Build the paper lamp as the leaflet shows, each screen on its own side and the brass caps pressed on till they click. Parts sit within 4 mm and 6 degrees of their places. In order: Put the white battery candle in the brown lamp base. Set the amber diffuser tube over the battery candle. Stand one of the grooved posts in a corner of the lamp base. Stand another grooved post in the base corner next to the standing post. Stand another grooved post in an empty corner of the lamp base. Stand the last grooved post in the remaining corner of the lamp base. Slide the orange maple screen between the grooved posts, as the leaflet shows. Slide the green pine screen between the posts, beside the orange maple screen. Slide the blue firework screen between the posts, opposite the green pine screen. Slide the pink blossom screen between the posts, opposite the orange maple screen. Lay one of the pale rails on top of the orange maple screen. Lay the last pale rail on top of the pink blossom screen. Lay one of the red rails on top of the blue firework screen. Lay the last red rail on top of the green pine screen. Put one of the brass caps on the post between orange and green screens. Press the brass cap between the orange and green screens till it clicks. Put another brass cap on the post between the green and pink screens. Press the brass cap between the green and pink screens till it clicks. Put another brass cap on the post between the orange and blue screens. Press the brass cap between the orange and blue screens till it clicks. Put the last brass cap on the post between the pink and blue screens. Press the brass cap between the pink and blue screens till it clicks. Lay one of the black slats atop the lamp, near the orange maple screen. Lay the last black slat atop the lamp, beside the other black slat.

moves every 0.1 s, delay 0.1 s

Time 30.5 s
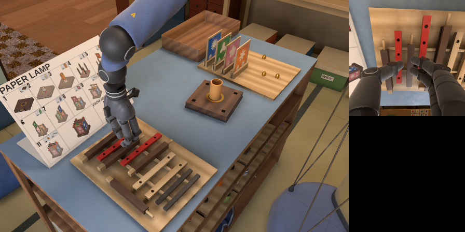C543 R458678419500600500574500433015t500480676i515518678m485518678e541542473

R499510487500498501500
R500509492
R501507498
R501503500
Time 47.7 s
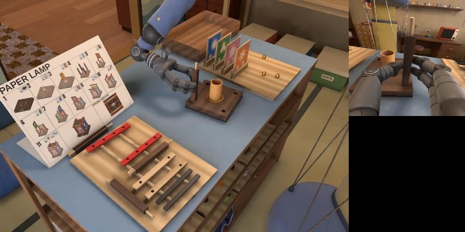C543 R519671483582522447447496415016t500480676i515520678m485519678e550558537

Rt500496500i500504500m500503500
Rt500493500i500506500m500507500
Ri500504500m500505500
hold
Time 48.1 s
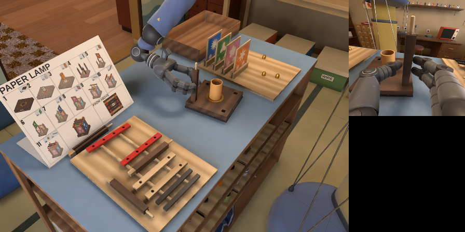C543 R519671483582522447447496415027t500475676i515525678m485524678e550557537

Rt500499500
R500498500
R492495505
R485490510
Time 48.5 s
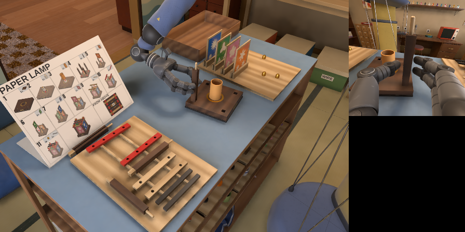C543 R519671483582522447447496415031t500472676i515526678m485526678e550557537

R481482512
R482473510t500496500i500504500m500504500
R485456503t500488500i500513500m500513500
R488440494t500481500i500519500m500519500
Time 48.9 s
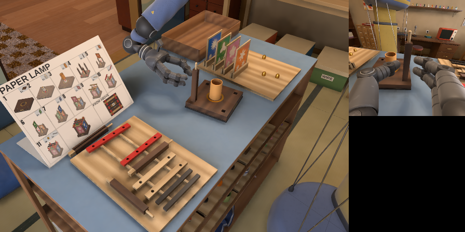C543 R511663488582523447447497416034t500471676i515527678m485528678e550556537

R489433480i500516500e495461507
R489435468499499501500
R491448462493500506500
R493461460486501511500
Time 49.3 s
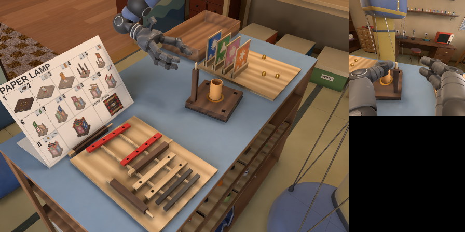C543 R505636478582524447447494415068t500454676i515544678m485544678e548537541

R496475464483501515500
R496482467482501517500
R498488470482501519500
R499491471482500520500
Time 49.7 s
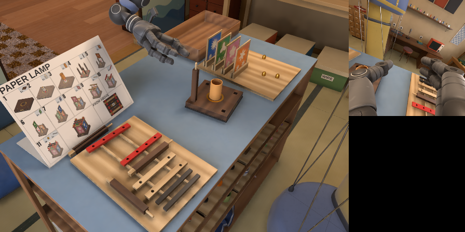C543 R503627464576528441452463421069t500453676i515545678m485545678e548529544

R499492471484499521500
R500495472485498522500
R500497473486497523500
R500498474488496523500
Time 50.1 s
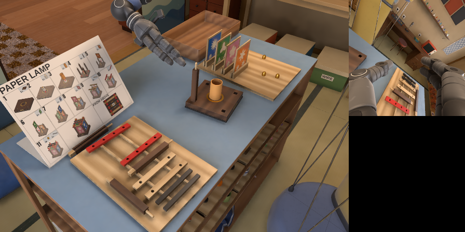C543 R502625452568536436471433432069t500453676i515545678m485545678e548523544

R500498476489494522500
R501498476490493522500
R501500477492492522500e495478482
R501500477493490522500e497479484
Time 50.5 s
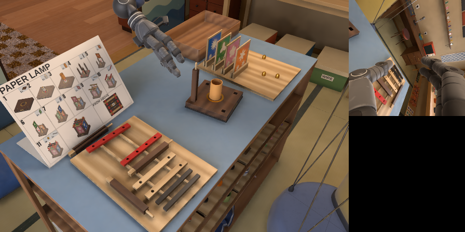C543 R501625441560548436506417444069t500453676i515545678m485545678e546509535

R501500478493489523500e498479483
R501501479494488523500e498479481
R501502479496487523500e496482479
R501502479496486522500e497483478
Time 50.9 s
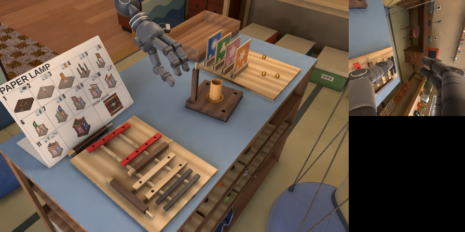C543 R500626433555558440537419455069t500453676i515545678m485545678e545502530

R501502480497484521500e497485476
R501503481498483521500e497485473
R502504480499482520500e497486470
R502504481499482519500e497488470
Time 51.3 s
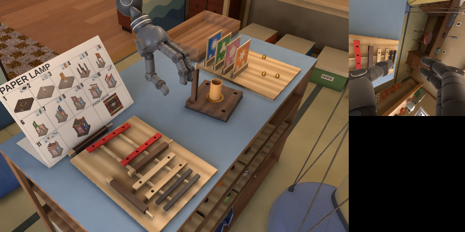C543 R500629426548571449569433471069t500453676i515545678m485545678e545494521

R501504482499482518500e498488470
R501505482500481518500e498489468
R502505483501480517500e498491466
R502506483501479516500e499493466
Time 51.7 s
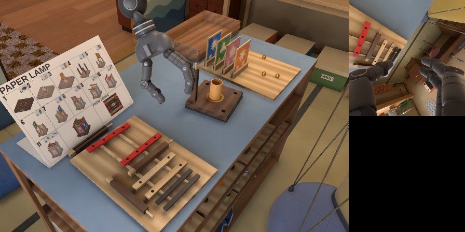C543 R500631419541582460588454495069t500453676i515545678m485545678e544487509

R502507483501479515500e499495464
R502507484502478515500e500495464
R501506485503478514500e501495465
R502507485503478514500e500499463
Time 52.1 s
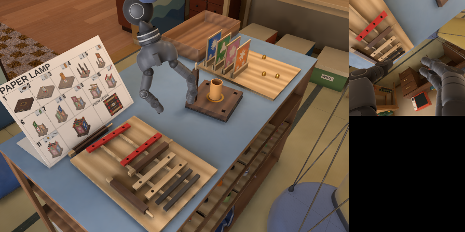C543 R500635412533591473593473524069t500453676i515545678m485545678e544483495

R502509485504477513500e501500462
R503510485504477512500e502501461
R502510486505477511500e503502461
R502510487505477510500e503505462
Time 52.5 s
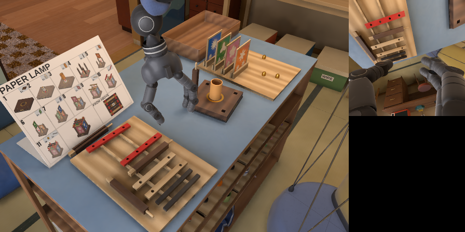C543 R499639407523596487584487553069t500453676i515545678m485545678e545481481

R502510487506476509500e503508463
R502512487506476509500e504508464
R502513488507476509500e504511463
R503514489507476508500e504514464
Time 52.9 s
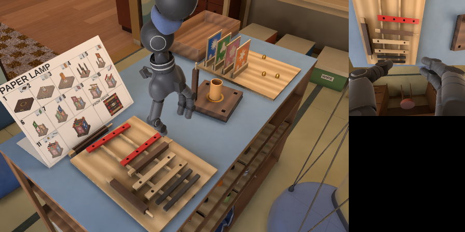C543 R499644402512599501561492579069t500453676i515545678m485545678e547482466

R503516489508477507500e504517465
R502518491508478507500e504519466
R502517493507480506500e503520471
R502516495507483504500e502521478
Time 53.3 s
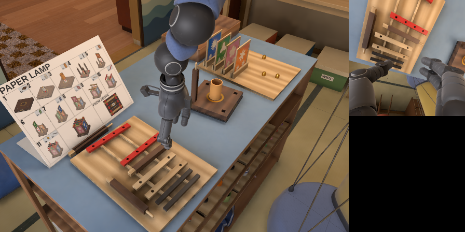C543 R499652399500599514533487594069t500453676i515545678m485545678e549487453

R502513496505487503500e501519483
R502509498504491503500e501514487
R502505499
hold
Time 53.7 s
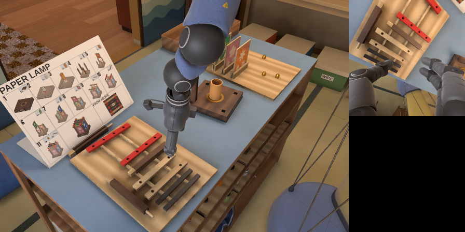C543 R499657398494598520517481597069t500453676i515545678m485545678e550493446

R501499500500500500500
hold
hold
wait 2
R501499500
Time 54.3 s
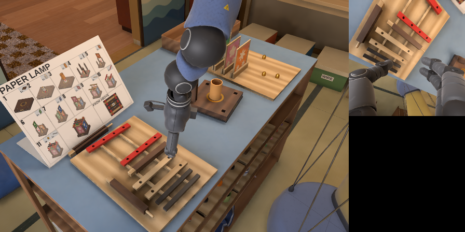C543 R499657398493598520516481597069t500453676i515545678m485545678e550494445

R502499501
hold
hold
hold
B501501500
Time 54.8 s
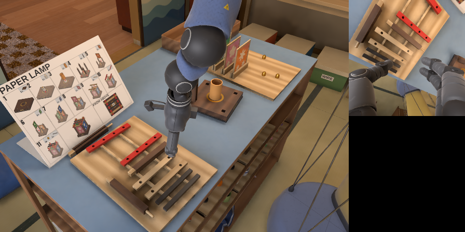C543 R500657398493598520516481597069t500453676i515545678m485545678e549493446

R501499499 B503506496
B507513491
B512520486
B516527481
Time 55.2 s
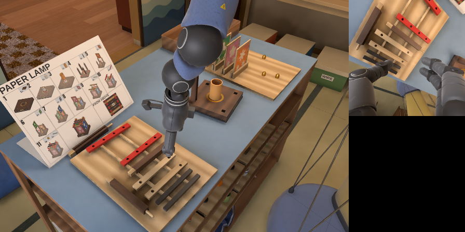C543 R497657398494598520518481597069t500453676i515545678m485545678e548494445

B520534476
B524541472
B528546469
B531550465
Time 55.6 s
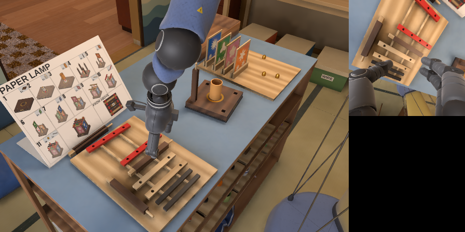C543 R487657397495598521525481595069t500453676i515545678m485545678e542494440

B533554462
B535558460
B537560459
B538562457
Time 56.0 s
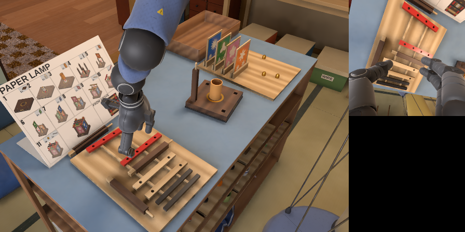C543 R471657398498598521536481591069t500453676i515545678m485545678e531494435

B538562457
B538561457
B537560458
B535558459
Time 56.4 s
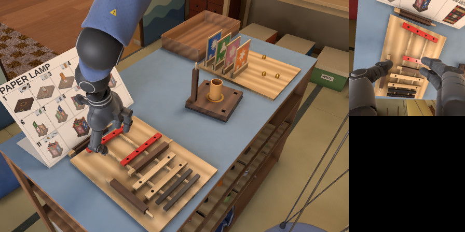C543 R453657400501598522547481586069t500453676i515545678m485545678e517494430

B533555462
B531551465
B528546468
B525541472
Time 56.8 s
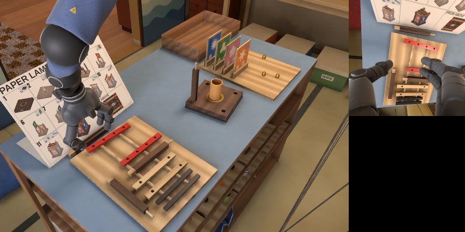C543 R438657404503598521556481580069t500453676i515545678m485545678e505493426

B521535476
B517529480
B513522485
B508514490
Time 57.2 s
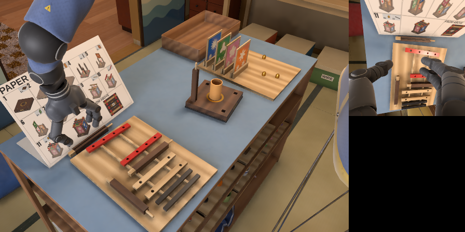C543 R429658408504598521561481576069t500453676i515545678m485545678e496493425

B504507495
hold
hold
hold
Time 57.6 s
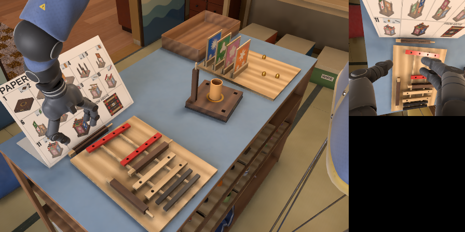C543 R427657408505598521562481576069t500453676i515545678m485545678e494493425

hold
hold
hold
hold
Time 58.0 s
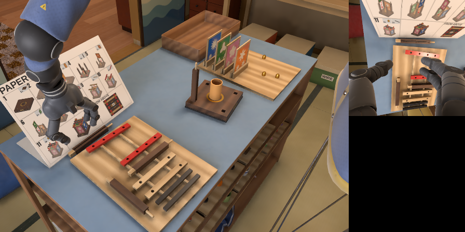C543 R427657409505598521562481576069t500453676i515545678m485545678e494494425

hold
R494500501e498514504
R486505503e497525508
R479519507e495545512
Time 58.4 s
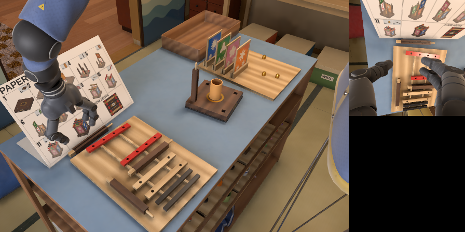C543 R425658409505598521562481576069t500453676i515545678m485545678e494495426

R476532509e494564512
R477540509500499501500e496570511
R481540508e499568506
R488532505e500557502
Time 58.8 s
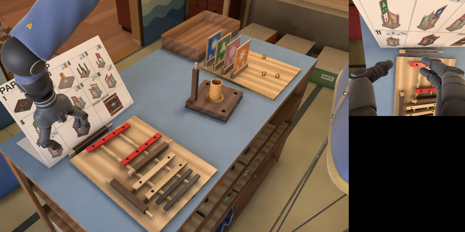C543 R415672413505598520562481576069t500453676i515545678m485545678e492517431

R494522502501500501500e501543498
R498511500
R500502499
hold
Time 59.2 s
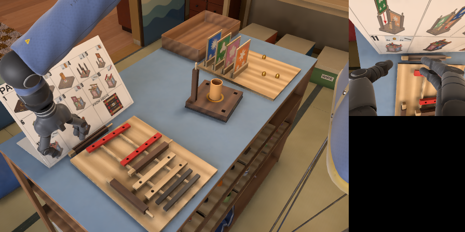C543 R413680414504598521562481576069t500453676i515545678m485545678e493533432

hold
hold
R503506504e500516501
R505513509501501499500e503527503
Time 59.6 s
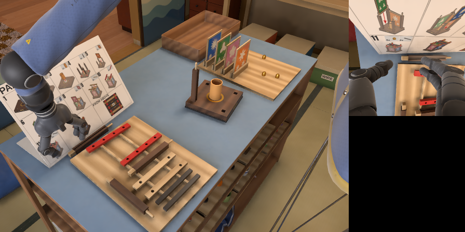C543 R413680414504598521562481576069t500453676i515545678m485545678e493533432

R506517512e503532504
R505517509501501499500e504530500
R503514505e503524496
R503512501
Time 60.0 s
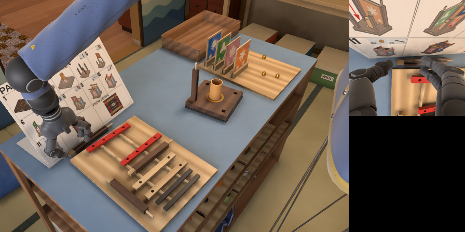C543 R415688419506597522563479575069t500453676i515545678m485545678e494543435

R504505502
R507501505
R507500507
R507499508
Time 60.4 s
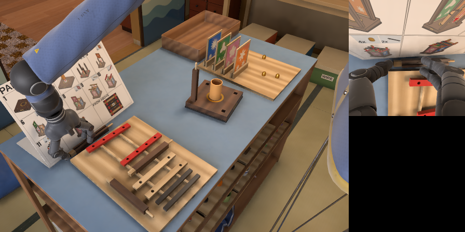C543 R416690421506597522563479575070t500453676i515545678m485546678e495546436

R508499509
R510499510
R513499515
R517499519
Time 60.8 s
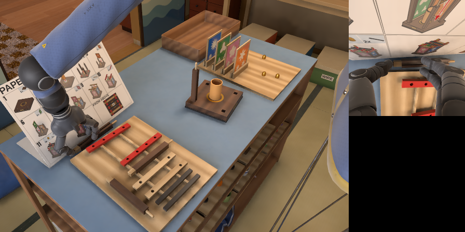C543 R420690425506597522563479575070t500453676i515545678m485546678e497544442

R519499522500501500500
R519499523
R519499523
R519498522
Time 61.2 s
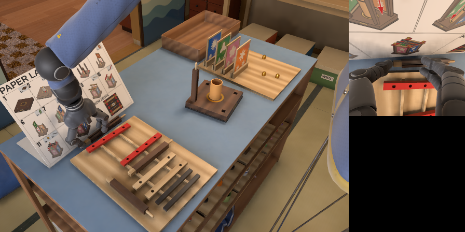C543 R427691435506597522563479575070t500453676i515545678m485546678e500542453

R519498521
R519499521
R519499522500501500500
R518498522
